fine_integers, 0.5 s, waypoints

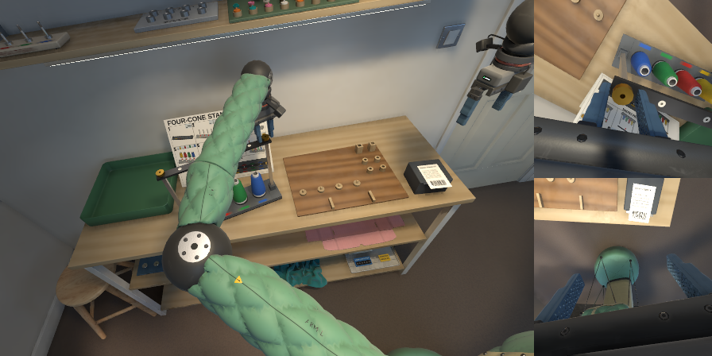R 579 -212 424, 0 0 -100, 0 -100 0, 110. L 919 254 302, 0 0 -100, -11 99 0, 34. Base. Camera 271 464 855, 64 -19 -75, -39 -91 -11
57942,-21246,42405,-31409,-1,32,11000,91943,25439,30224,-1781,31358,45,3436,0,0,0

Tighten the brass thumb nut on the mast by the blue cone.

57955,-21240,42384,-31411,0,19,11000,91907,25424,30187,-17695,26002,41,3436,-44,-54,-2
